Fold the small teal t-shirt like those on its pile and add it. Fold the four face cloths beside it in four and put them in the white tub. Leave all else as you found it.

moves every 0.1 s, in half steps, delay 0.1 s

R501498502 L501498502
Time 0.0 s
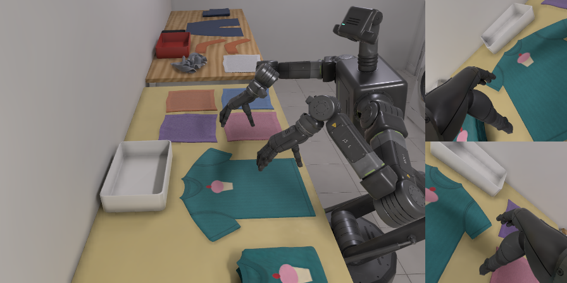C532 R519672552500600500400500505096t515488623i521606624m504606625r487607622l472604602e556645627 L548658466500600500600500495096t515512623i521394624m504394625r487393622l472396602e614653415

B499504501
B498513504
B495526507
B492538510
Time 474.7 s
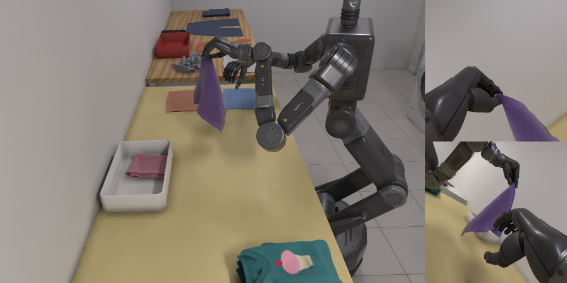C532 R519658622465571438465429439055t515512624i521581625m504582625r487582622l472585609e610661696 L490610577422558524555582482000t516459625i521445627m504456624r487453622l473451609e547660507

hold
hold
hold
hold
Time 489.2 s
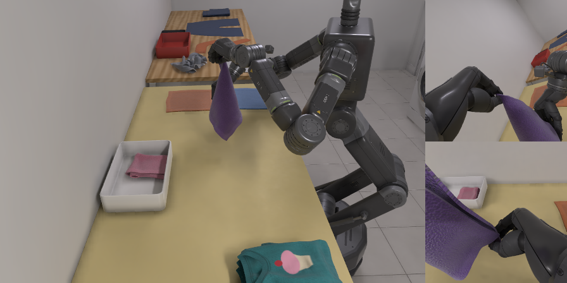C532 R503664583503577436402515514002t515536625i521554626m504552626r488548621l472555610e576656664 L503610565464574557540567438000t516459625i521445627m504456623r487453622l473451609e564634468

Rt500508499i499493498
Rt500508498i499495499m500497499
Rt502524491i498487495m501493496
Rt504537483i497480491m501489493
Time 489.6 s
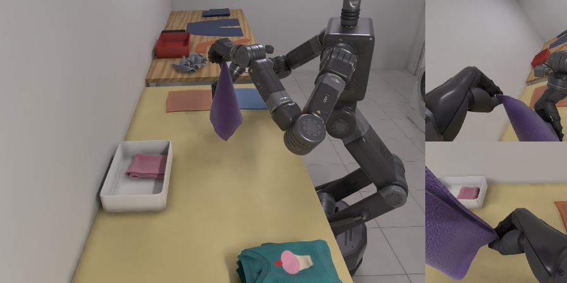C532 R503664583503577436402515514000t515536626i521552626m504550627r488547621l472549610e576656664 L503610565464574557540567438000t516459625i521445627m504456623r487453622l473451609e564634468

Rt506543477i497477488m501487492
Ri497477489
hold
Rt505541478i496476488
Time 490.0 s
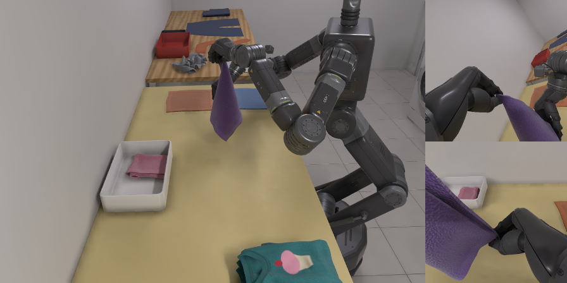C532 R503664583503577436402515514000t516539625i522551626m505549626r488547621l472549610e576656664 L503610565464574557540567438000t516459625i521445627m504456623r487453622l473451609e564634468

hold
hold
hold
hold
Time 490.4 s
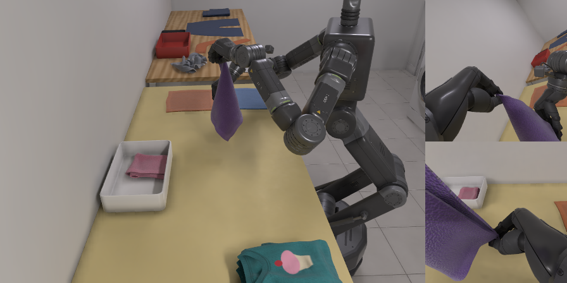C532 R503664583503577436402515514000t516539625i522552626m506549626r488547621l472549610e576656664 L503610565464574557540567438000t516459625i521445627m504456623r487453622l473451609e564634468

R499492508 L501500502497498500500
R499484517503498500500 L502504499496494498500
R496478527504498502500 L502508496495492497500
R493474532508496503500 L500510494493490495500
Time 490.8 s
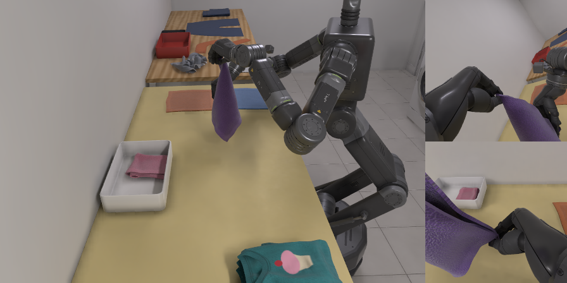C532 R503663585504577437402515513000t516539625i522552626m506549626r488547621l472549610e576655665 L503611564463575555543566438000t516459625i521445627m504456623r487453622l473451609e564633467

R493472535508496503500 L500512494493490495500
R493470535508496503500 L500512494492490497500
R493470535505496503500 L500514494492490497500
R493472535505496503500 L499512496493490495500
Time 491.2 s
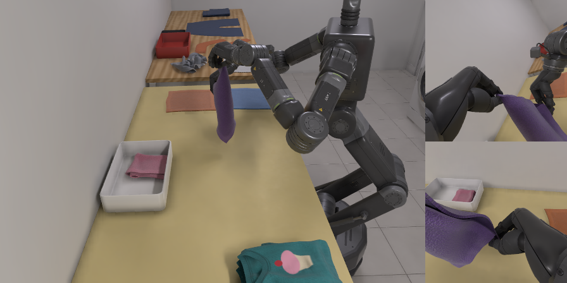C532 R501658592503581441401512511000t516539625i522552626m506549626r488547621l472549610e575651669 L502614563462579548549562438000t516459625i521445627m504456623r487453622l473451609e565631466

R495478528505498503500 L500508497495492497500
R497484518504498502500 L502504499496496498500
R501490510
hold
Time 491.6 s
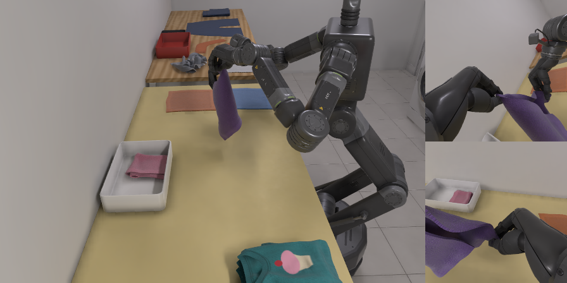C532 R500654597503583444401510510000t516539625i522552626m506549626r488547621l472549610e574648672 L502616562462581544553559438000t516459625i521445627m504456623r487453622l473451609e565630465

hold
hold
hold
hold
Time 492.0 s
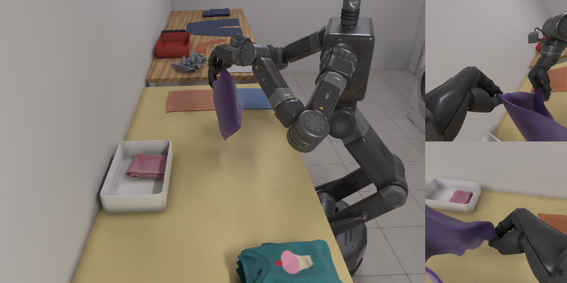C532 R500654597503583444401510510000t516539625i522552626m506549626r488547621l472549610e574648672 L502616562462581544553558438000t516459625i521445627m504456623r487453622l473451609e565630465

hold
hold
hold
hold
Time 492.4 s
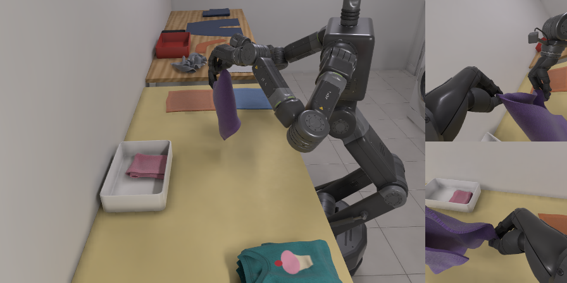C532 R500654597503583444401510510000t516539625i522552626m506549626r488547621l472549610e574648672 L502616562462581544553558438000t516459625i521445627m504456623r487453622l473451609e565630465

hold
hold
hold
hold
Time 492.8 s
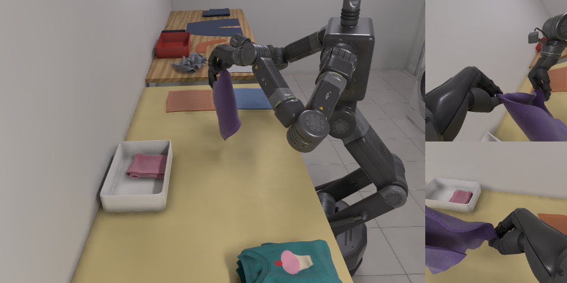C532 R500654597503583444401510510000t516539625i522552626m506549626r488547621l472549610e574648672 L502616562462581544553558438000t516459625i521445627m504456623r487453622l473451609e565630465

hold
hold
hold
hold
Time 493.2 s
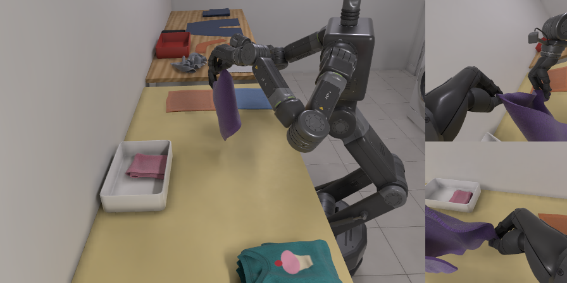C532 R500654597503583444401510510000t516539625i522552626m506549626r488547621l472549610e574648672 L502616562462581544553558438000t516459625i521445627m504456623r487453622l473451609e565630465

hold
hold
hold
hold
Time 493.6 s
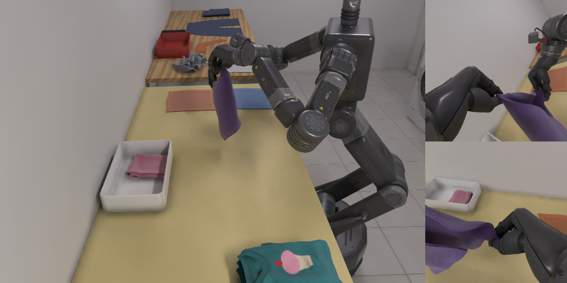C532 R500654597503583444401510510000t516539625i522552626m506549626r488547621l472549610e574648672 L502616562462581544553558438000t516459625i521445627m504456623r487453622l473451609e565630465

hold
hold
hold
hold
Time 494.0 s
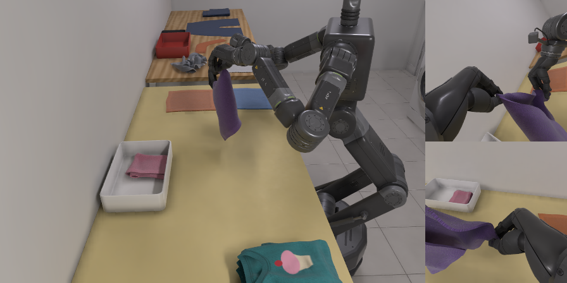C532 R500654597503583444401510510000t516539625i522552626m506549626r488547621l472549610e574648672 L502616562462581544553558438000t516459625i521445627m504456623r487453622l473451609e565630465

hold
hold
hold
hold
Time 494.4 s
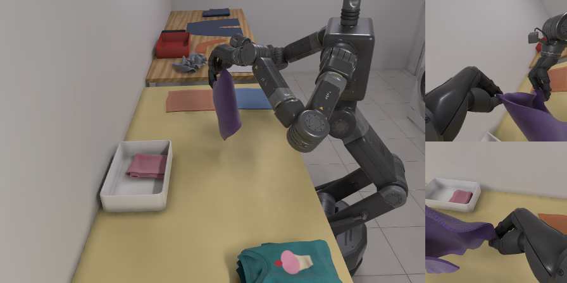C532 R500654597503583444401510510000t516539625i522552626m506549626r488547621l472549610e574648672 L502616562462581544553558438000t516459625i521445627m504456623r487453622l473451609e565630465

hold
hold
hold
hold
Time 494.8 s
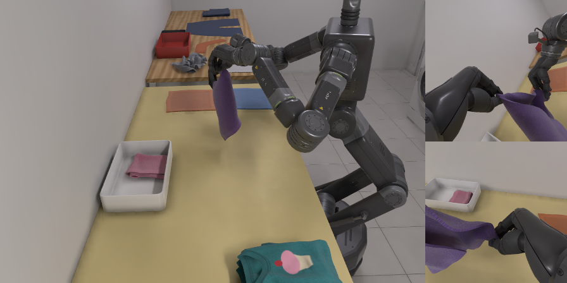C532 R500654597503583444401510510000t516539625i522552626m506549626r488547621l472549610e574648672 L502616562462581544553558438000t516459625i521445627m504456623r487453622l473451609e565630465

hold
hold
hold
hold
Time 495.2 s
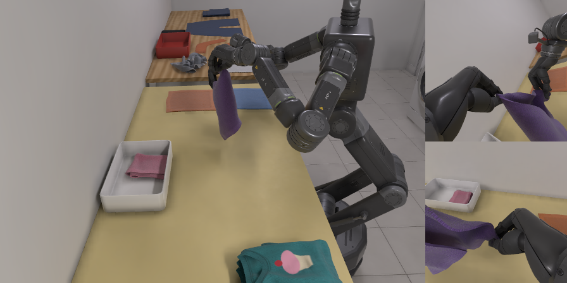C532 R500654597503583444401510510000t516539625i522552626m506549626r488547621l472549610e574648672 L502616562462581544553558438000t516459625i521445627m504456623r487453622l473451609e565630465

hold
hold
hold
hold
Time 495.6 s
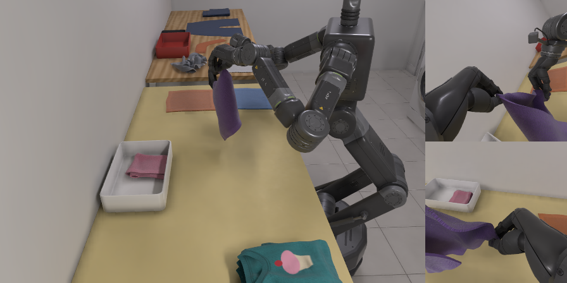C532 R500654597503583444401510510000t516539625i522552626m506549626r488547621l472549610e574648672 L502616562462581544553558438000t516459625i521445627m504456623r487453622l473451609e565630465

hold
hold
hold
hold
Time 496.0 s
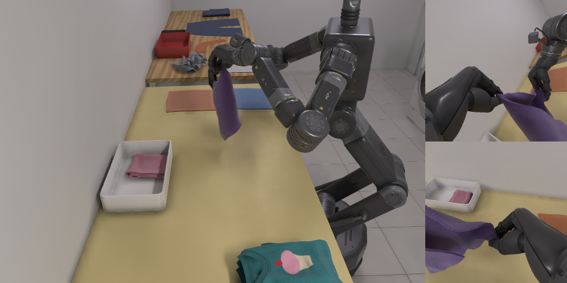C532 R500654597503583444401510510000t516539625i522552626m506549626r488547621l472549610e574648672 L502616562462581544553558438000t516459625i521445627m504456623r487453622l473451609e565630465

hold
R499490508505500503500 L501502502499494498500
R497482518511500507500 L498506501499488498500
R495472528516498510500 L496508501497482497500
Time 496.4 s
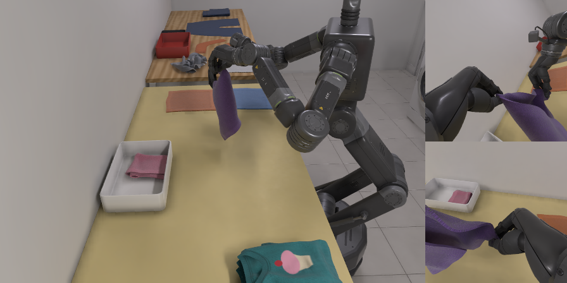C532 R500653598502584446401509510000t516539625i522552626m506549626r488547621l472549610e573647672 L502617561461582543555558439000t516459625i521445627m504456623r487453622l473451609e565630465

R493468532519498510500 L495510504497480497500
R492462533520498512500 L495510504497478497500
R492464533523498512500 L493512504497476497500
R493464532524498513500 L493512504497476497500
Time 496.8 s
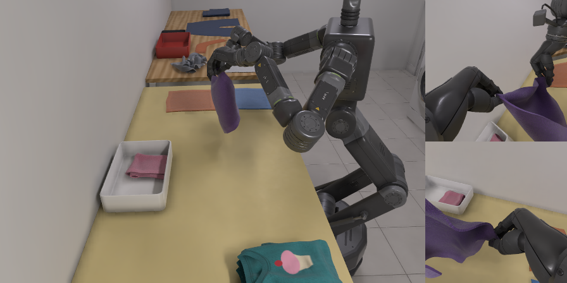C532 R498647604496590457400500509000t516539625i522552626m506549626r488547621l472549610e572642675 L500619561457583536564556447000t516459625i521445627m504456623r487453622l473451609e563631467

R495466531523498515500 L494512502497476497500
R496468529522498513500 L495512504497476497500
R495470528522496513500 L497510505496476498500
R495470525522494513500 L497510505497476500500m501506497
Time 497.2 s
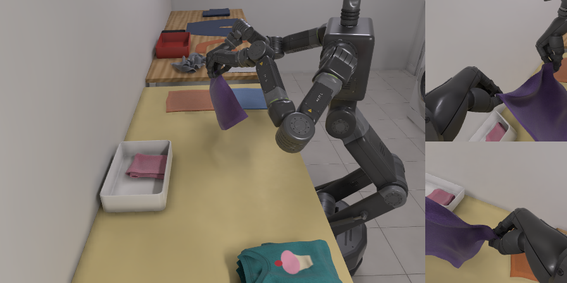C532 R496641611488595472401490507000t516539625i522552626m506549626r488547621l472549610e570636678 L498623561454585527573553458000t516459625i521445627m504457623r487453622l473451609e558635472

R497472524522492513500 L498510507500478500500
R498472523522492513500 L497512508500478500500
R498474523520490514500 L496512511500478500500m500507496
R498476520520490514500 L498512513500476500500
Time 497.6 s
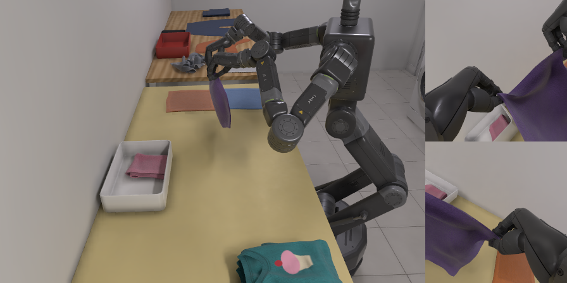C532 R494636616480597486402480500000t516539625i522552626m506549626r488547621l472549610e569631680 L497625562450585519579553469000t517459625i521445627m506456624r487453622l473451609e552639479

R498476520520490514500 L498510513500478500500
R499478517519492513500 L499510511497480500500
R500482513516492510500e503480513 L499508511497482500500
R501486510512494508500 L501506510500486500500
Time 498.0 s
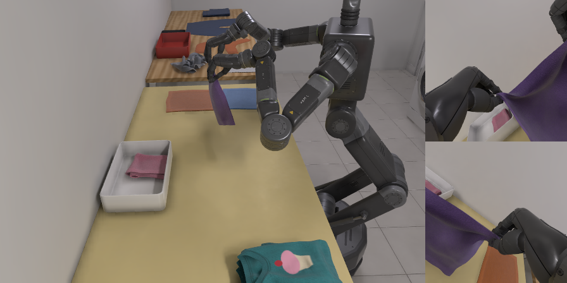C532 R493632620472596497404472490000t516539625i522552626m506549626r488547621l472549610e570627683 L496628564448585511583553481000t517458625i521445627m504459622r487453622l473451609e546643487

R502488509510496505500 L502502509500490500500
R502496506505498503500 L504500505500494500500
L503498503
Li497528487m501503498
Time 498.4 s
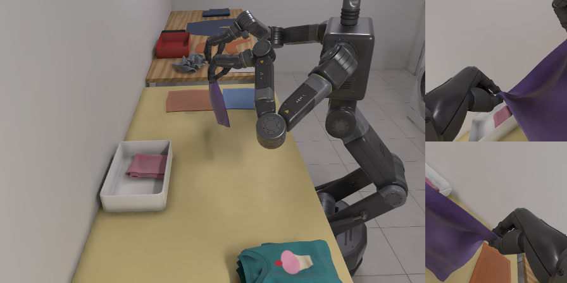C532 R493630621469595502406470486000t516539625i522552626m506549626r488547621l472549610e570625684 L496629565448585508584553487000t517457624i521445627m504460622r487453622l473451609e544645492

hold
hold
Lt504465480
hold
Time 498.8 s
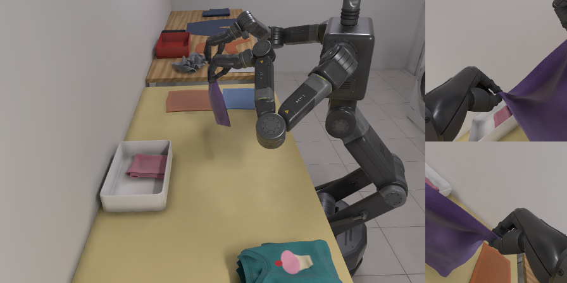C532 R493630621469595502406470486000t516539625i522552626m506549626r488547621l472549610e570625684 L496629565448585508584553487000t516454623i523444627m504460621r487453622l473451609e544645493

hold
hold
hold
hold
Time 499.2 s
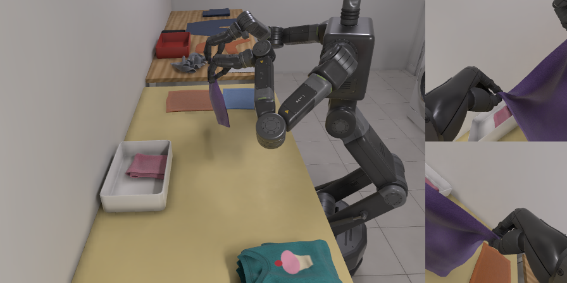C532 R493630621469595502406470486000t516539625i522552626m506549626r488547621l472549610e570625684 L496629565448585508584553487000t516454623i523444627m504460621r487453622l473451609e544645493

hold
hold
hold
hold
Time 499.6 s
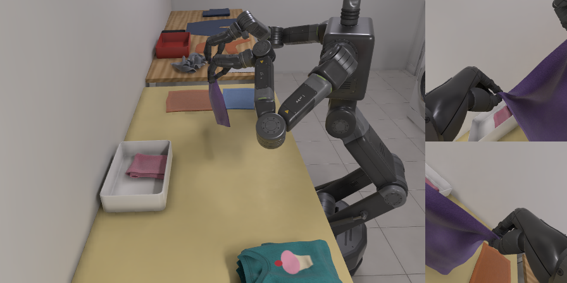C532 R493630621469595502406470486000t516539625i522552626m506549626r488547621l472549610e570625684 L496629565448585508584553487000t516454623i523444627m504460621r487453622l473451609e544645493

hold
hold
hold
hold
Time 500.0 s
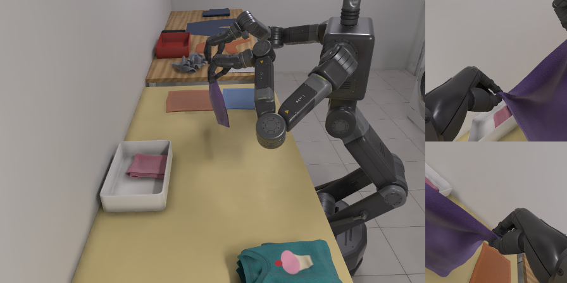C532 R493630621469595502406470486000t516539625i522552626m506549626r488547621l472549610e570625684 L496629565448585508584553487000t516454623i523444627m504460621r487453622l473451609e544645493

hold
hold
hold
hold
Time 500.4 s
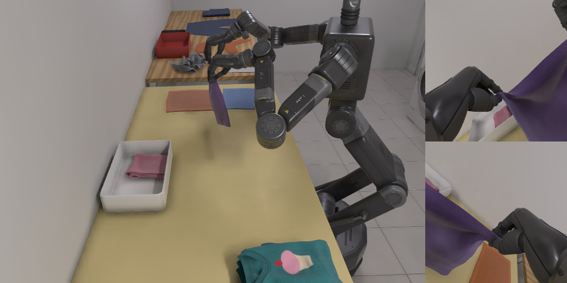C532 R493630621469595502406470486000t516539625i522552626m506549626r488547621l472549610e570625684 L496629565448585508584553487000t516454623i523444627m504460621r487453622l473451609e544645493

hold
hold
hold
hold
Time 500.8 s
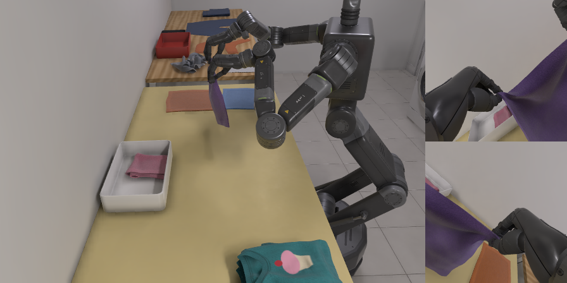C532 R493630621469595502406470486000t516539625i522552626m506549626r488547621l472549610e570625684 L496629565448585508584553487000t516454623i523444627m504460621r487453622l473451609e544645493

hold
hold
hold
hold
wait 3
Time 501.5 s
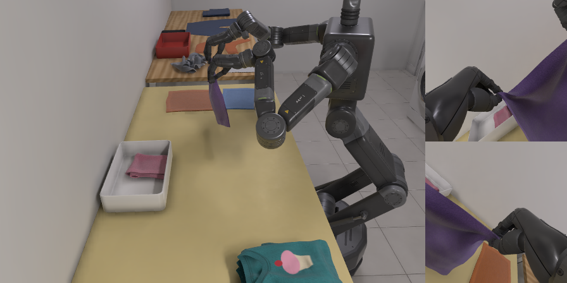C532 R493630621469595502406470486000t516539625i522552626m506549626r488547621l472549610e570625684 L496629565448585508584553487000t516454623i523444627m504460621r487453622l473451609e544645493

hold
R487496503500500503500 L484498503
R468496506 L461500504500498503500
R450496509500500506500 L441502505
R441498508499498508500 L433504508500498503500
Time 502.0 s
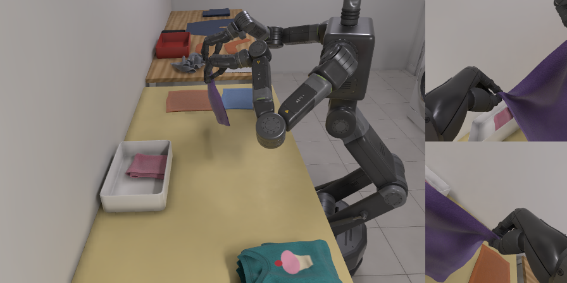C532 R490630622468595502406469486000t516539625i522552626m506549626r488547621l472549610e570625683 L492629565447585508584553487000t516454623i523444627m504460621r487453622l473451609e543645493

R437498509498498510500 L428506509500498503500
R437496509498500510500 L428508509501498504500e490500513
R438496508498500510500 L433510508501498504500e491500511
R441498505501500510500 L437514506501498504500e493502514
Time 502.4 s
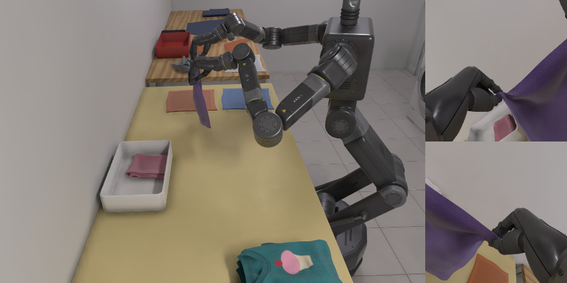C532 R475630623463593501408463486000t516539625i522552626m506549626r488547621l472549610e567624679 L475631567446584507583555488000t516454623i523444627m504460621r487453622l473451609e542646496

R441508505499500511500 L437524506501498504500e498508513
R441520505499500514500 L437536506501498504500
R446540504499500514500 L443550504501500507500
R456550504500500516500 L456560504
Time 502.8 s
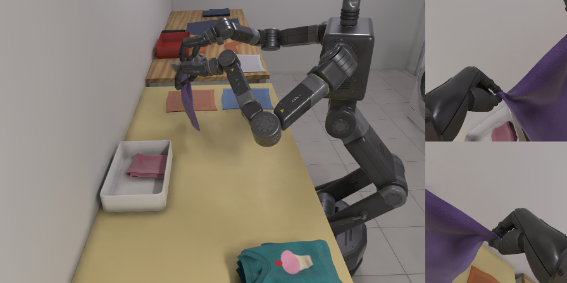C532 R463632624457590501411457486000t516539625i522552626m506549626r488547621l472549610e565625674 L464636568444583507582556490000t516454623i523444627m504460621r487453622l473451609e541647498

R483554501500500516500 L481560503501500504500
R511554501499500514500e522546513 L508554503501500504500
R542552503498498513500 L538548504501500507500
R563550506498498513500 L556544504
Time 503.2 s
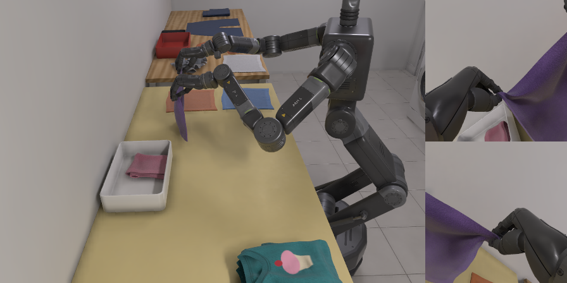C532 R459644624448585500416448486000t516539625i522552626m506549626r488547621l472549610e566632673 L459649568441581508580559489000t516454623i523444627m504460621r487453622l473451609e544652499

R573552506499500511500 L566544504501500504500
R572552504499500511500 L565544502e540524479
R568550502499500508500 L559546502e537520482
R564550504501500507500 L555544503e535520486
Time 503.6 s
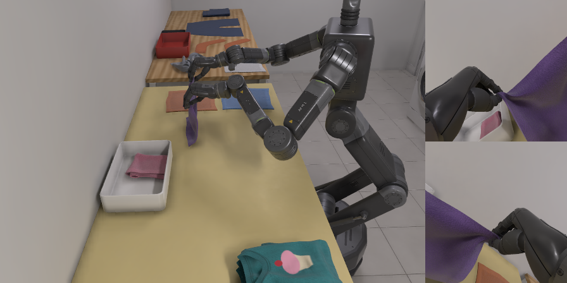C532 R472654625441581499420441486000t516539625i522552626m506549626r488547621l472549610e577645680 L471658569439579508578562490000t516454623i523444627m504460621r487453622l473451609e553658495

R562548505500500506500 L554544504e535522489
R564548504500500506500 L556542504e536522490
R564548504500500506500 L556542504e536520490
R564548504500500506500 L555544503e538520492
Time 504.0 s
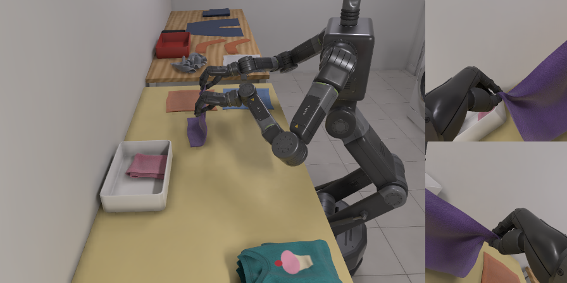C532 R483663625438578500423438486000t516539625i522552626m506549626r488547621l472549610e588656684 L481666569439579508578561490000t516454623i523444627m504460621r487453622l473451609e560662492

R562550505500498506500 L552544503e538518492
R561550503 L555544503e539518493
R558552503500500503500 L554544504e540516495
R558554503500500503500 L555548503e542518493
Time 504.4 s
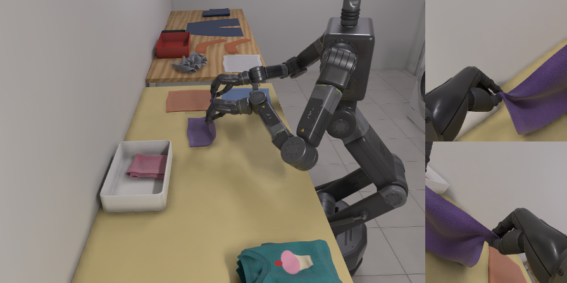C532 R497675626435576499425436485000t516539625i522552626m506549626r488547621l472549610e600664686 L493677570439579508578561490000t516454623i523444627m504460621r487453622l473451609e568666490

R556554504500500503500 L552548503e540516495
R558554503500500503500 L552548503e540516495
R558552503500500503500 L551546504e537512497
R558550503 L551546504500500497500
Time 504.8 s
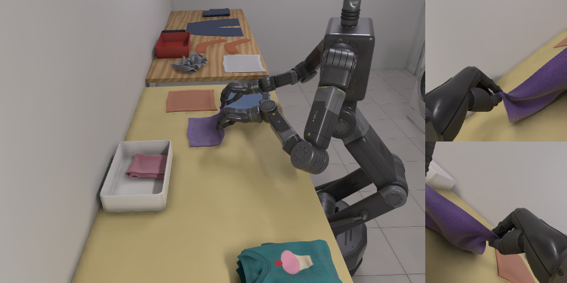C532 R508686626433575499426434485000t516539625i522552626m506549626r488547621l472549610e613670686 L503686570439579508578561490000t516454623i523444627m504460621r487453622l473451609e576669489

R554544504 L544540502499498496500
R548540504 L540536500
R537530503 L530528501499500496500
R525524502 L523522502
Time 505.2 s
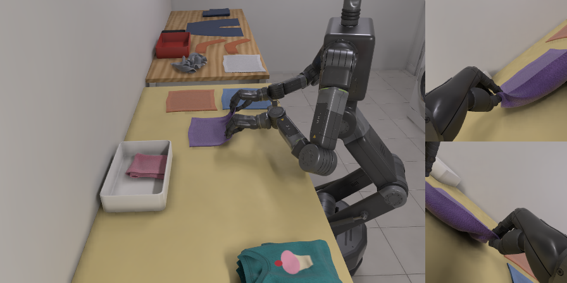C532 R518694627433574499427434485000t516539625i522552626m506549626r488547621l472549610e625674686 L511694571440580507579560490000t516454623i523444627m504460621r487453622l473451609e583671489

R513512502 L511512501
R504506502
hold
hold
hold
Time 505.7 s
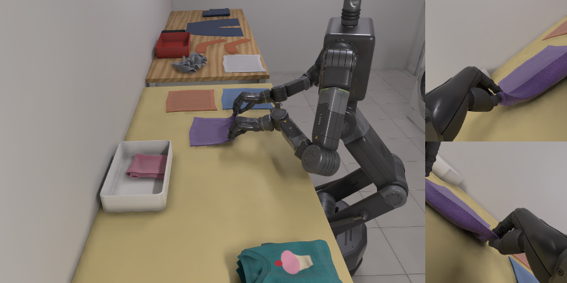C532 R521697627433574499427434485000t516539625i522552626m506549626r488547621l472549610e629675685 L515697571442581508580559490000t516454623i523444627m504460621r487453622l473451609e585672488

hold
R497500500 L497500500
hold
L497500500
R498498501 L497498500
hold
